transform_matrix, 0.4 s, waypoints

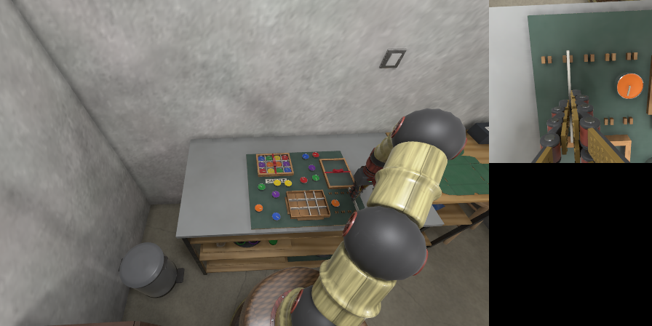R 396 -491 54, 0 0 -100, 27 96 0, 2. Base. Camera 50 158 943, 60 -20 -77, -31 -95 0
matrix: -0.963 0.269 0.003 0.396 0.269 0.963 0.000 -0.491 -0.003 0.001 -1.000 0.054; gripper: 0.002
base: 0.000 0.000 0.000

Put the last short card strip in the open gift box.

matrix: -0.962 0.271 0.033 0.415 0.270 0.963 -0.006 -0.413 -0.033 0.003 -0.999 0.081; gripper: 0.000
